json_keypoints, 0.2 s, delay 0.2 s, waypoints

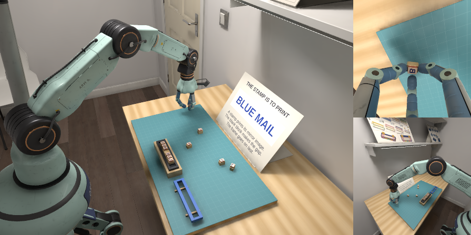R 557 253 60, 0 0 -100, -75 -67 0, 19, tips 0 -19 147, 17 11 147, -12 7 144. Base. Camera 169 -698 755, 26 76 -60, 94 -35 -3
{"arm": {"points": [556.6, 252.7, 180.3, 571.8, 265.7, 60.4, 542.6, 239.7, 60.2], "thumb": [0.0, -19.1, 146.5], "index": [16.7, 10.9, 146.7], "middle": [-11.9, 6.7, 144.1]}, "base": [0.0, 0.0, 0.000]}

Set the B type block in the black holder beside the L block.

{"arm": {"points": [557.7, 253.0, 183.9, 566.4, 260.9, 63.8, 547.8, 244.6, 64.0], "thumb": [0.0, -15.3, 145.2], "index": [12.7, 4.9, 143.7], "middle": [-11.7, 6.7, 144.2]}, "base": [0.0, -0.3, 0.000]}
